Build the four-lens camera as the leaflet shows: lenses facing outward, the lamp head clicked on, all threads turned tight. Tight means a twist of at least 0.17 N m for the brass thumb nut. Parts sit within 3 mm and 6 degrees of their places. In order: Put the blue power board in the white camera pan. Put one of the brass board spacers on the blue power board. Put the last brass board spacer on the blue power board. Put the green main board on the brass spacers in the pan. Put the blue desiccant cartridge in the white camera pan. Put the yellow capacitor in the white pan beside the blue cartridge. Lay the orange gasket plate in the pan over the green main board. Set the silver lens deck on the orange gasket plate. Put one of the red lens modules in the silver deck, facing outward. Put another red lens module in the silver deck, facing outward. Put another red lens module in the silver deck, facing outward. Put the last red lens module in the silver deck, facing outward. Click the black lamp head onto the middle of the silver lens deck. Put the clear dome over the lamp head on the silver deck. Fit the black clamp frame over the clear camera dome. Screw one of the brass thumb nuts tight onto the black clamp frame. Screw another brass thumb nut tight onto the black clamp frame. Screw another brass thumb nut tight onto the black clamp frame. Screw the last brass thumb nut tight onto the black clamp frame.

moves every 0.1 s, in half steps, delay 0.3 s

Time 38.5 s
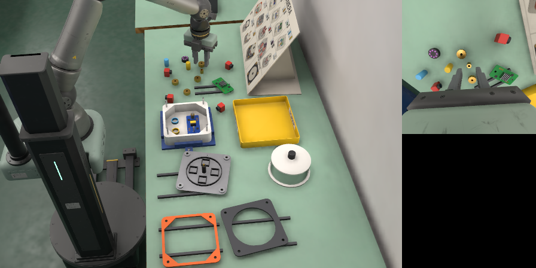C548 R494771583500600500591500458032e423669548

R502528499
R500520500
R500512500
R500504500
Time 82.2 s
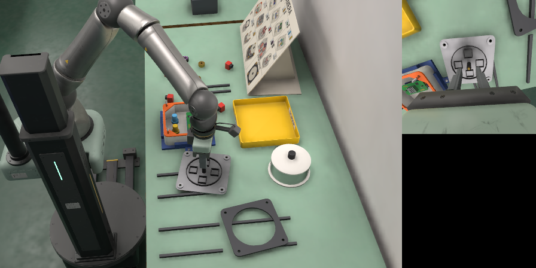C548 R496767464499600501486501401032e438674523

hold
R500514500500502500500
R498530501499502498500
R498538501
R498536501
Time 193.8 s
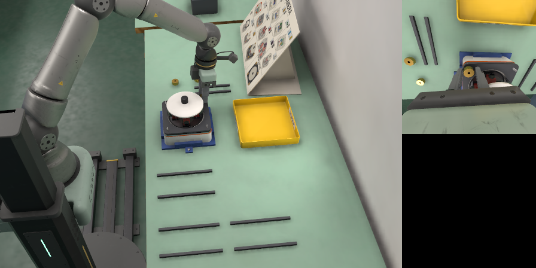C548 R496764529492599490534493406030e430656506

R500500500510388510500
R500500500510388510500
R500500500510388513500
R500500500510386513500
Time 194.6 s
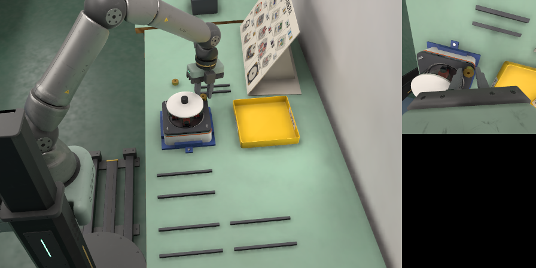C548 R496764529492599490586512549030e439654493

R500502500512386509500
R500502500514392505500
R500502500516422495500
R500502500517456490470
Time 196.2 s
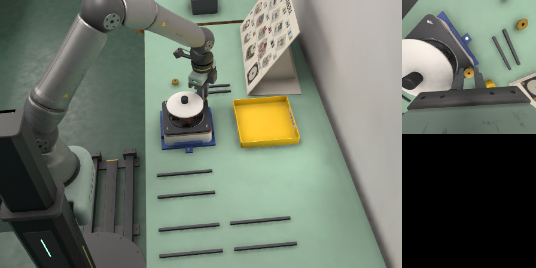C548 R496764529500600500551500586022e440651484

R500502500500612500500
R500502500500612500500
R500502500500610500500
R500502500498610501500
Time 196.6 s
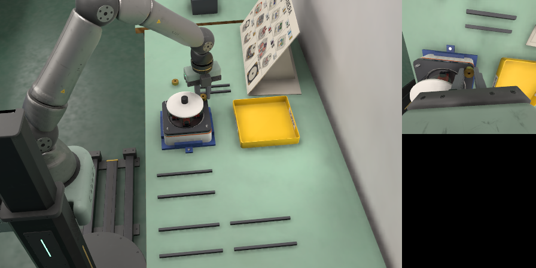C548 R496764529500600500598500518022e436650490

R500502500498610501500
R500502500500610500500
R500502500500610500500
R500502500500612500500
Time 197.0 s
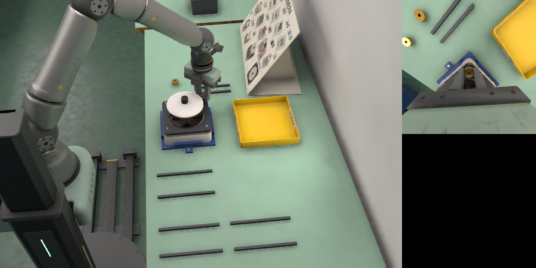C548 R496764529500600500579500438022e432651496

R500502500498612501500
R500502500498610501500e479516538
R500502500500610500500
R500502500500610500500
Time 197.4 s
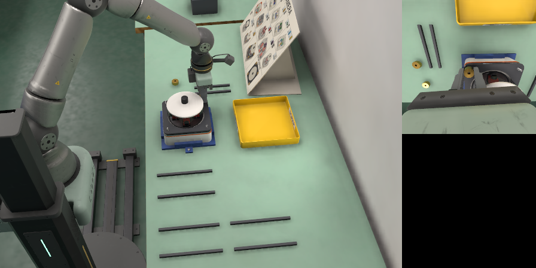C548 R496764529500600500506500400022e427652503

R500502500500610500500
R500500500498610501500
R500500500498610501500
R500500500500610500500
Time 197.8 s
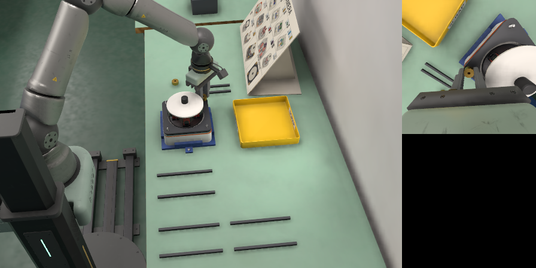C548 R496764529500600500429500429022e423655510

R500500500500612500500
R500500500500604500500
R500500500500564500500
hold
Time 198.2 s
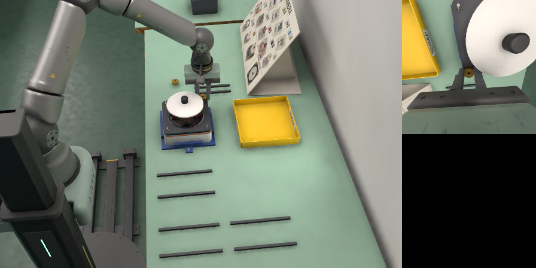C548 R496764529500600500400500506022e419659517

hold
hold
R500500500500500500510
R500500500500500500508
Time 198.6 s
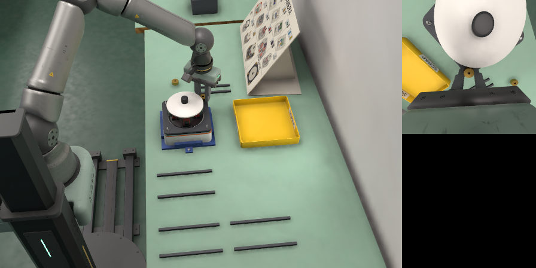C548 R496764529500600500410500544022e416662522

hold
hold
R500500500494490505500
R500498500485474514500
R500498500488448517500
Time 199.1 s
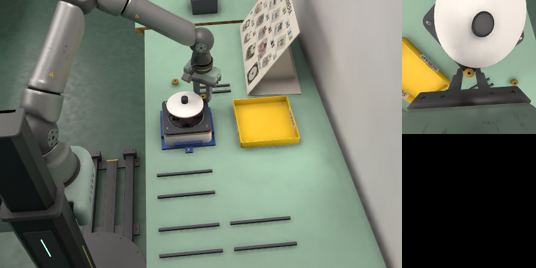C548 R496764529500600500410500544030e416662521

R499500498496416515500
R499498498502394513500
R500500500507388512500
R501500502510388510500
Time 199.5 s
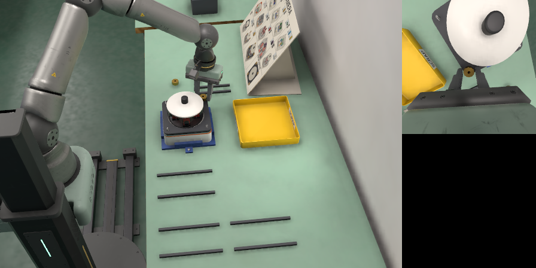C548 R496764529493599492403495523030e419665522

R500500500511386512500
R500498500510386513500
R502500499508388511500
R500500500510388510500
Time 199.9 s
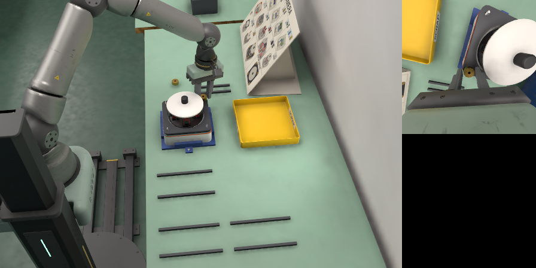C548 R496764529492599490418488444030e424661516

R500500500510388513500
R500500500510388513500
R500500500511388512500
R500498500510388510500
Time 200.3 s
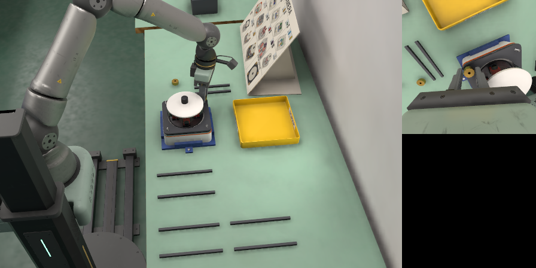C548 R496764529492599490491489401030e428657508

R500500500508386511500
R498502501508386511500
R500500500510388513500
R500500500510388513500
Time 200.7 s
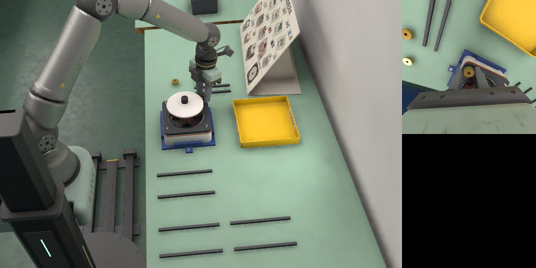C548 R496764529492599490570499429030e433655501

R500500500511388512500
R500500500510388510500
R500500500510386510500
R500500500510386513500
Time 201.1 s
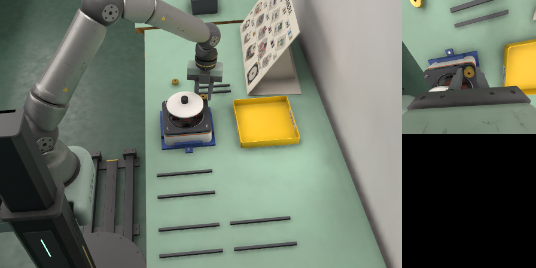C548 R496764529491599490599509508030e437655495

R500500500510388513500
R500500500512388509500
R500500500514388505500
R500502500514406499500
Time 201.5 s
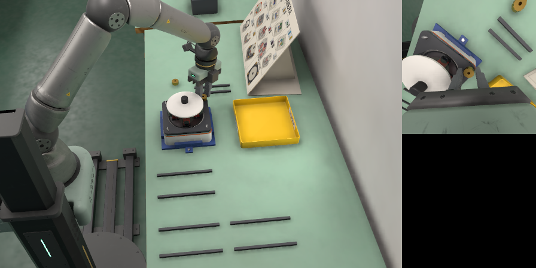C548 R496764529492599490557513581030e442654489

R501504502517438492500
R501502502516468491470
R500502500
hold
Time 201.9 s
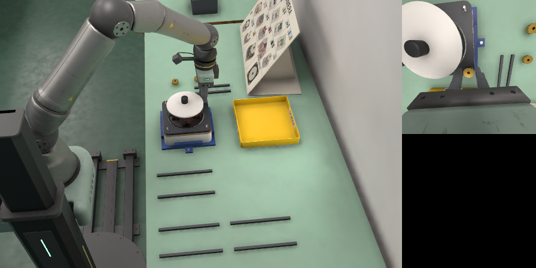C548 R496764529495600493481506598030e445654482

hold
R498502501500526500500
R498502501500570500500
R498502501500600500500
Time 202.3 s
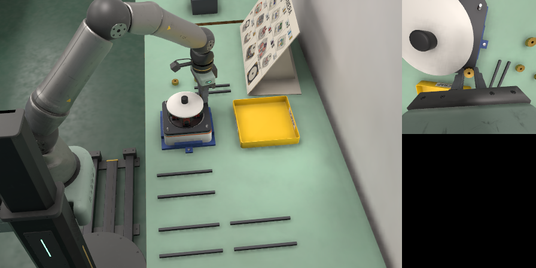C548 R496764529500600500467500594022e444652478

R498502501500610500500
R498502501500612500500
R498502501499612498500
R498502501499610498500
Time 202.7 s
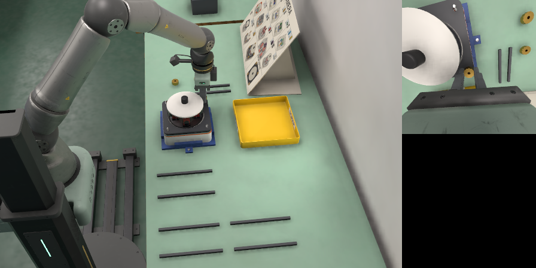C548 R496764529499600500511500599022e441651482

R498502501500610500500
R500502503500612500500
R500500503500612500500
R500500503500612500500
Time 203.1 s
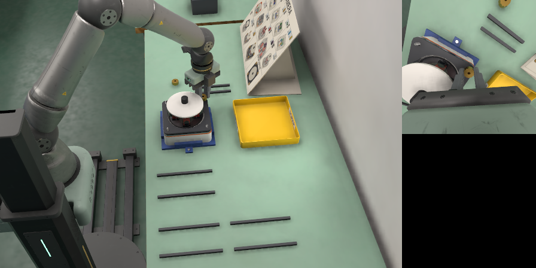C548 R496764529500600500582500557022e437650488

R501500502500610500500
R501500502500610500500
R501500502500612500500
R501500502500612500500
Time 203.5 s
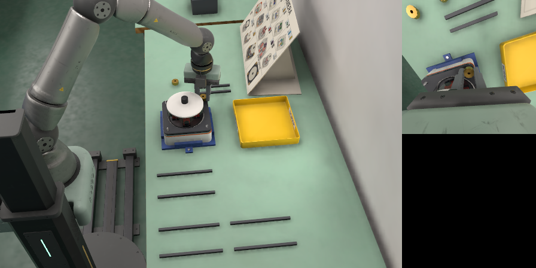C548 R496764529500600500597500476022e433651494

R501500502500610500500
R501500502500610500500e479512538
R501500502500610500500
R501500502500610500500
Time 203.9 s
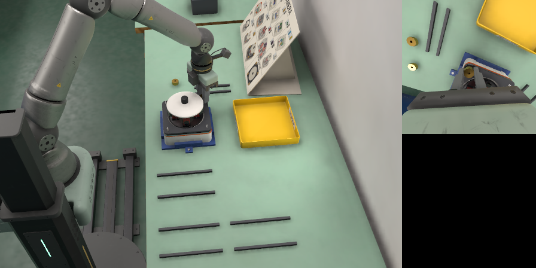C548 R496764529500600500546500411022e429652500

R500500500500612500500
R500500500500612500500
R500500500500610500500
R500500500500610500500
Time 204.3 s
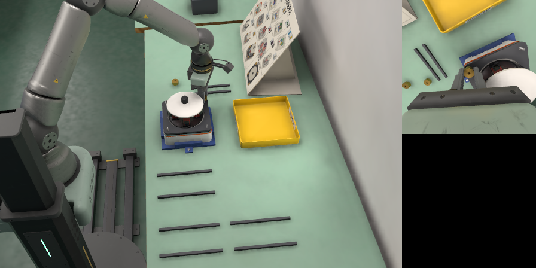C548 R496764529500600500465500406022e424654508

R500500500500610500500
R500500500500610500500
R500500500500612500500
R500500500500586500500
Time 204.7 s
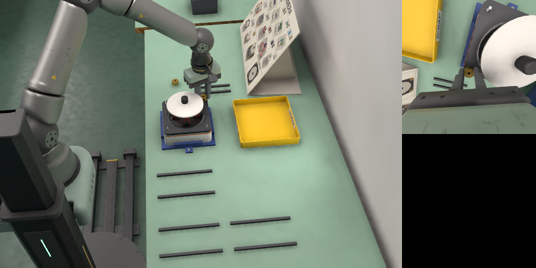C548 R496764529500600500407500465022e420658515

R500500500500540500500
hold
hold
R500500500500500500510
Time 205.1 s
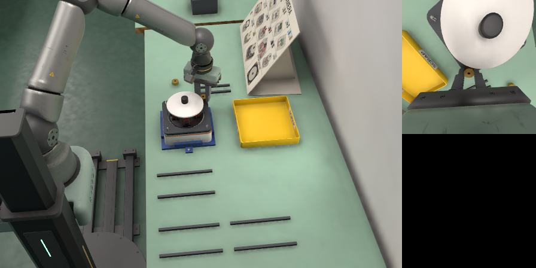C548 R496764529500600500408500540022e416663522

R500500500500500500508
hold
hold
R500500500498496501500
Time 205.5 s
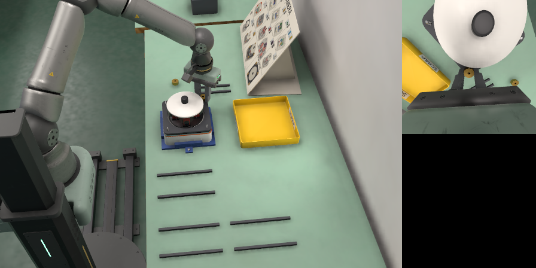C548 R496764529500600500410500544024e416663522

R500498500492482509500
R499498498485464516500
R500498500489434516500
R500498500498408514500
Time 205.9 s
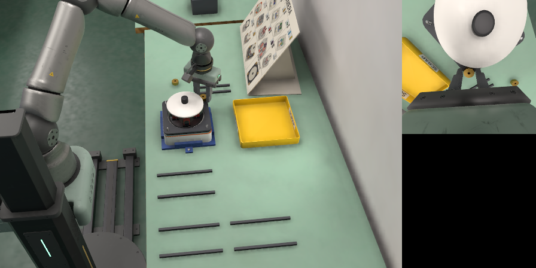C548 R496764529500600500410500543030e416663522

R499498498506398511500
R500500500508396511500
R500500500508396511500
R502500499508396511500
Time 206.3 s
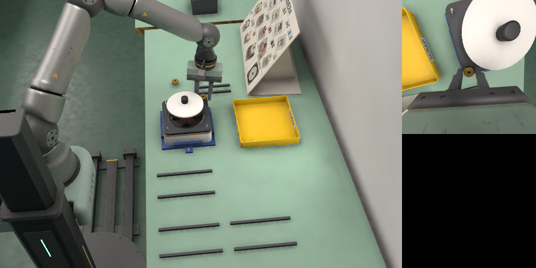C548 R496764529492599490400491497030e421664521

R500500500508396511500
R500500500510396510500
R500500500510396510500
R500500500508396511500
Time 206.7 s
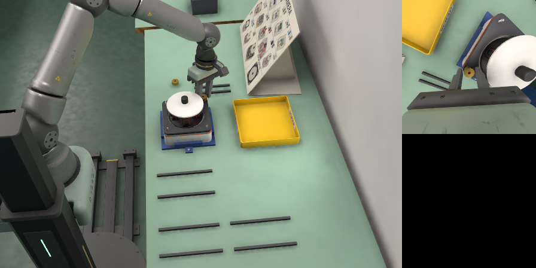C548 R496764529492599490434487426030e425660514

R501500502508396511500
R500500500508396511500
R499500498508396511500
R500500500508394511500
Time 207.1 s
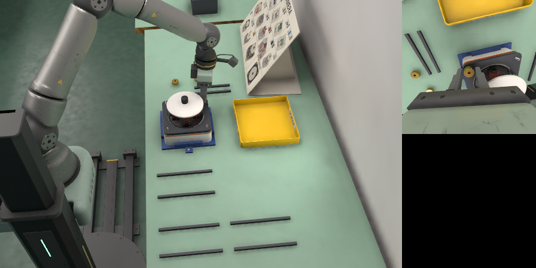C548 R496764529492599490508491401030e429657507

R500500500510396510500
R500500500510396510500
R500500500508396511500
R500500500508396511500
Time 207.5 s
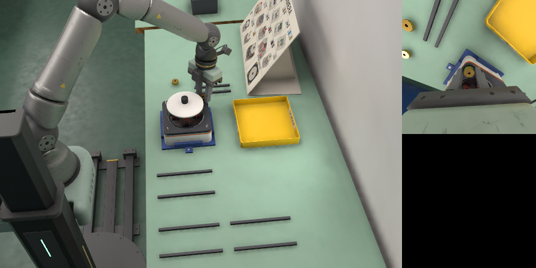C548 R496764529492599490578500437030e434655501

R500500500508396511500
R500500500510396510500
R500500500512394506500
R500500500514400502500
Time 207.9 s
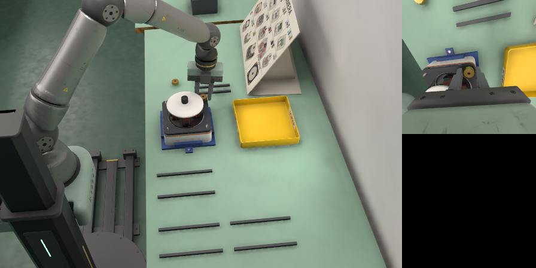C548 R496764529492599490599510512030e438655495

R500502500516426495500
R501506502517456490470
R498502501511480492500
hold
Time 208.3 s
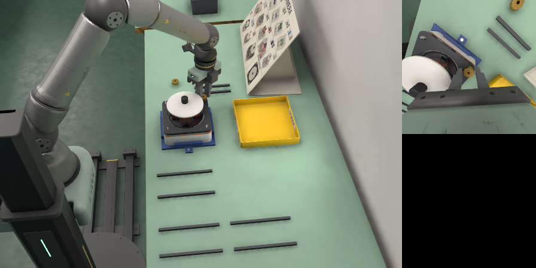C548 R496764529494600492561510579030e441653488

hold
R500500500500508500500
R500500500500546500500
R500500500500586500500
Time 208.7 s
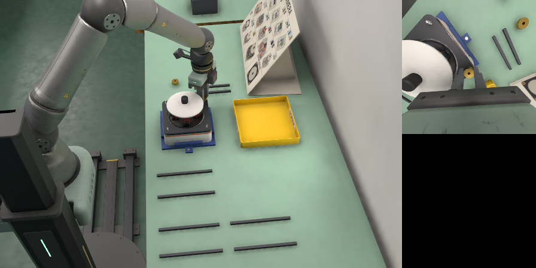C548 R496764529500600500543500590022e440651484

R500500500500602500500
R500500500500604500500
R500500500500606500500
R500500500500606500500
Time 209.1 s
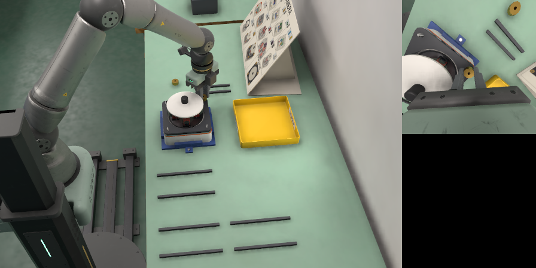C548 R496764529500600500571500571022e438651487

R500500500500606500500
R500500500500606500500
R500500500500606500500
R500500500500606500500
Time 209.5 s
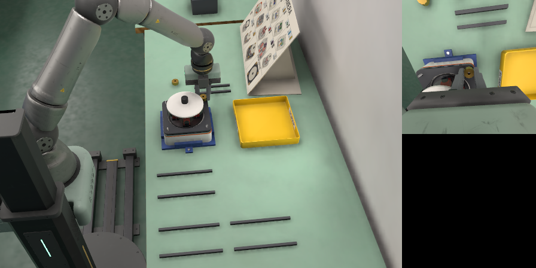C548 R496765529500600500600500498022e434651492

R500500500500606500500
R500500500500606500500e478510537
R500500500500604500500
R500500500500604500500
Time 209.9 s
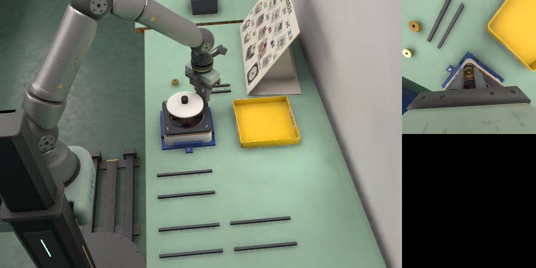C548 R496765529500600500567500426022e430651498

R500500500500606500500
R500500500500606500500
R500500500498606501500
R500500500498606501500
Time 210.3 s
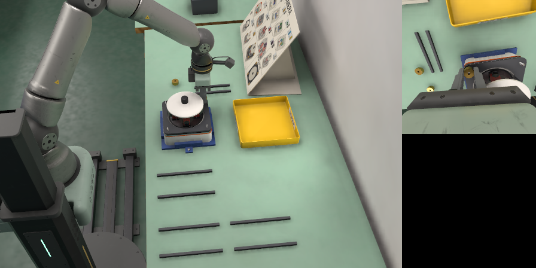C548 R496765529500600500493500400022e426654506

R500500500500604500500
R500500500500602500500
R500500500500594500500
R500500500500584500500
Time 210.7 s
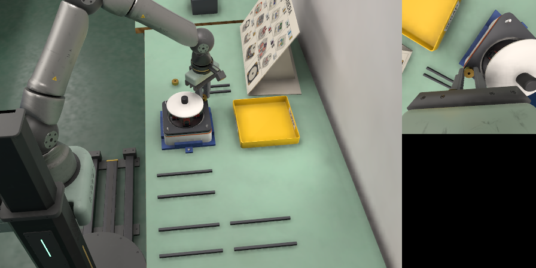C548 R496765529500600500423500436022e422657512

R500500500500574500500
R500500500500564500500
R500500500500540500500
hold
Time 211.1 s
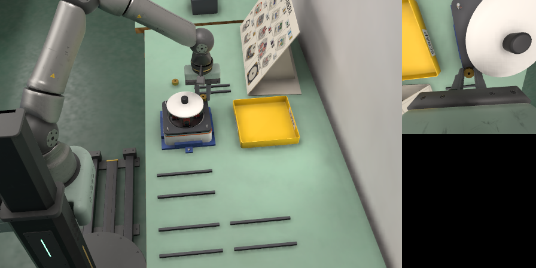C548 R496765529500600500400500502022e418660519

hold
R500498500500502500510
R500498500500502500508
hold
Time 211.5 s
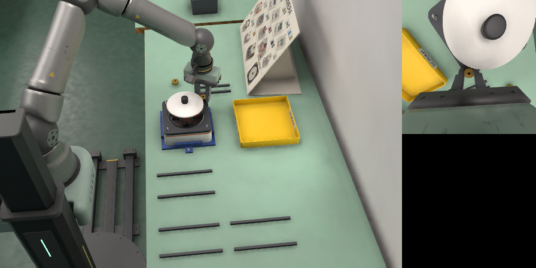C548 R496765529500600500405500532022e417662521

hold
R500502500
hold
hold
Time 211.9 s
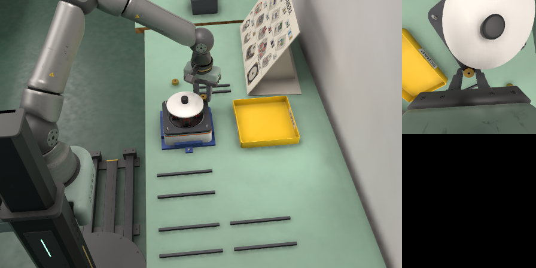C548 R496764529500600500405500532030e417662521

hold
R501478502500496500500
R500460507500488500500
R496458528500466500500
R493468553500444500512
